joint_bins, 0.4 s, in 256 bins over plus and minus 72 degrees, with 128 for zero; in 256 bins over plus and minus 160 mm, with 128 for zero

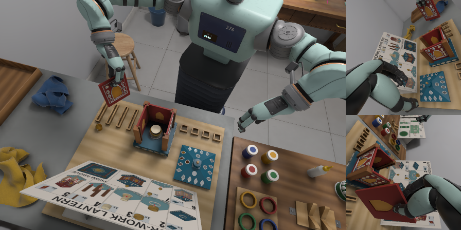R joints 81 73 -44 106 117 -78 -3, 549 -189 1069, 33 -9 -94, 32 95 2, 3, tips 13 31 105, 18 46 105, 3 47 106. L joints 76 83 -32 113 127 -92 40, 483 233 1105, 0 0 -100, -77 64 0, 39, tips 12 -14 105, 18 -65 106, 3 -65 106. Torso joints 195. Base. Camera 807 140 1543, -46 -20 -87, -50 86 7

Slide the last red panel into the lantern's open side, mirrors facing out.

161 103 101 124 98 107 211 0 128 128 128 128 128 128 128 128 128 128 128 128 128 128 128 128 123 128 128 128 128 128 128 128 128 128 128 128 128 128
